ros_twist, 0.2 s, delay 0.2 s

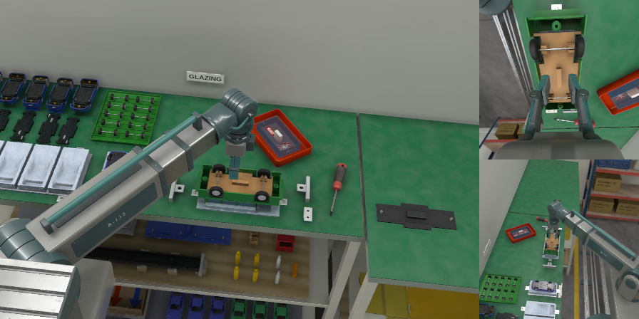R 494 -377 124, 0 0 -100, 100 0 0, 31. Base. Camera -562 -425 1337, 67 2 -74, 9 -99 5

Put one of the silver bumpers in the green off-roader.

twist: {linear: {x: -0.002, y: 0.241, z: -0.062}, angular: {x: 0.00, y: 0.00, z: 0.00}}
gripper: {position: 0.031}
cmd_vel: {linear: {x: 0.000, y: 0.000}, angular: {z: 0.00}}
